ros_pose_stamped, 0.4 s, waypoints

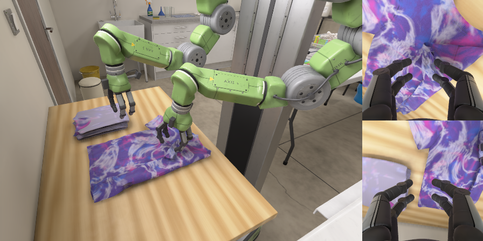R 384 -252 124, 0 0 -100, 0 100 0, 38, tips 19 -27 147, 18 27 147, -18 28 147, -18 -27 147. L 299 -58 53, 9 -19 -98, -34 91 -21, 45, tips 19 30 147, 18 -31 147, -18 -30 147, -18 30 147. Base. Camera 623 379 518, -53 -63 -57, -77 64 1
right_pose: {position: {x: 0.3844, y: -0.2516, z: 0.1242}, orientation: {x: -0.002, y: 1.000, z: 0.002, w: 0.002}}
right_gripper: {position: 0.0383}
right_thumb: {thumb_x: 0.0186, thumb_y: -0.0274, thumb_z: 0.1466}
right_index: {index_x: 0.0184, index_y: 0.0269, index_z: 0.1469}
right_middle: {middle_x: -0.0184, middle_y: 0.0276, middle_z: 0.1470}
right_ring: {ring_x: -0.0184, ring_y: -0.0270, ring_z: 0.1467}
left_pose: {position: {x: 0.2987, y: -0.0580, z: 0.0530}, orientation: {x: -0.179, y: 0.978, z: -0.103, w: 0.027}}
left_gripper: {position: 0.0450}
left_thumb: {thumb_x: 0.0187, thumb_y: 0.0305, thumb_z: 0.1465}
left_index: {index_x: 0.0184, index_y: -0.0305, index_z: 0.1466}
left_middle: {middle_x: -0.0184, middle_y: -0.0301, middle_z: 0.1468}
left_ring: {ring_x: -0.0184, ring_y: 0.0305, ring_z: 0.1466}
base: {forward: 0.0000, left: 0.0000, turn_left: 0.000}

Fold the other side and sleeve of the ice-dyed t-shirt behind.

right_pose: {position: {x: 0.3786, y: -0.2701, z: 0.1197}, orientation: {x: -0.015, y: 1.000, z: 0.000, w: -0.002}}
right_gripper: {position: 0.0385}
right_thumb: {thumb_x: 0.0186, thumb_y: -0.0266, thumb_z: 0.1465}
right_index: {index_x: 0.0184, index_y: 0.0271, index_z: 0.1468}
right_middle: {middle_x: -0.0184, middle_y: 0.0278, middle_z: 0.1469}
right_ring: {ring_x: -0.0184, ring_y: -0.0264, ring_z: 0.1466}
left_pose: {position: {x: 0.3546, y: -0.0463, z: 0.0626}, orientation: {x: -0.184, y: 0.976, z: -0.104, w: 0.048}}
left_thumb: {thumb_x: 0.0187, thumb_y: 0.0315, thumb_z: 0.1465}
left_index: {index_x: 0.0184, index_y: -0.0306, index_z: 0.1466}
left_middle: {middle_x: -0.0184, middle_y: -0.0302, middle_z: 0.1467}
left_ring: {ring_x: -0.0184, ring_y: 0.0306, ring_z: 0.1465}
base: {forward: 0.0001, left: -0.0001, turn_left: 0.000}
